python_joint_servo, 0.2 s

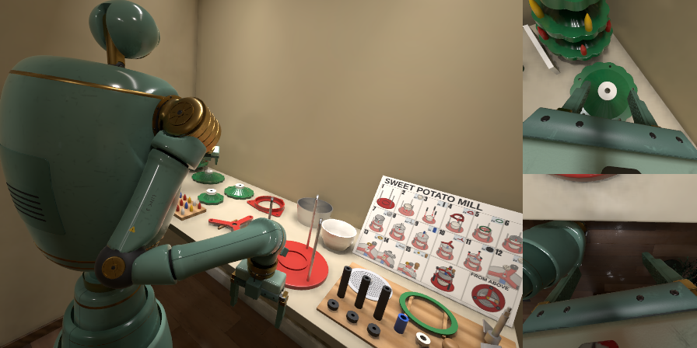R joints -30 -8 62 133 161 133 82, 60 -450 -1, 0 0 -100, 0 -100 0, 110. L joints 80 9 -87 49 60 -83 107, 711 170 105, 55 33 -77, 52 -85 0, 67. Torso joints 335. Base. Camera -387 -610 508, 87 37 -32, 42 -90 11
right.servo_j([-0.529, -0.135, 1.080, 2.322, 2.813, 2.319, 1.429])
right.gripper.move(0.110)
left.servo_j([1.394, 0.160, -1.511, 0.853, 1.049, -1.448, 1.864])
left.gripper.move(0.067)
torso.move(0.335)
base.move(0.000, 0.000, 0.000)

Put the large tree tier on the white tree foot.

left.servo_j([1.370, 0.121, -1.519, 0.752, 1.015, -1.365, 1.816])
